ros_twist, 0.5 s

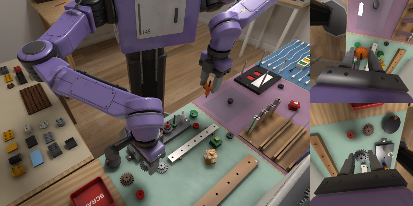R 571 -193 894, 1 0 -100, -93 -37 0, 42. L 387 97 965, 0 0 -100, 95 33 -1, 42. Base. Camera 829 -254 1404, -67 22 -71, 31 95 0

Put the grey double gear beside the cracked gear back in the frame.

right_twist: {linear: {x: -0.157, y: 0.107, z: 0.029}, angular: {x: 0.01, y: 0.01, z: -0.24}}
right_gripper: {position: 0.032}
left_twist: {linear: {x: 0.000, y: 0.000, z: 0.000}, angular: {x: 0.00, y: 0.00, z: 0.00}}
left_gripper: {position: 0.032}
cmd_vel: {linear: {x: 0.000, y: 0.000}, angular: {z: 0.000}}
